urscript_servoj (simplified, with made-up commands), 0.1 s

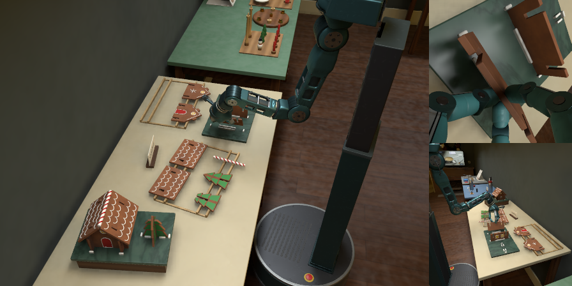R joints -23 6 105 -18 -82 150, 452 30 102, 7 -58 -81, -78 -54 32, 6, tips 0 -10 149, 12 7 151, -9 5 149. Torso joints 813. Base. Camera -106 1367 1284, 31 -67 -68, -91 -42 0
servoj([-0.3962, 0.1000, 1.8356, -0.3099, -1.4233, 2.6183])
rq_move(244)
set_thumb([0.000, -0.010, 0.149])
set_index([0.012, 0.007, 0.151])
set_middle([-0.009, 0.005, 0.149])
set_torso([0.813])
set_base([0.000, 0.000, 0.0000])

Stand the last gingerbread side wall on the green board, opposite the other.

servoj([-0.4018, 0.0977, 1.8162, -0.3196, -1.4078, 2.6260])
rq_move(254)
set_thumb([0.000, -0.007, 0.148])
set_index([0.002, 0.001, 0.146])
set_middle([-0.003, 0.002, 0.146])
set_base([0.000, 0.000, -0.0001])
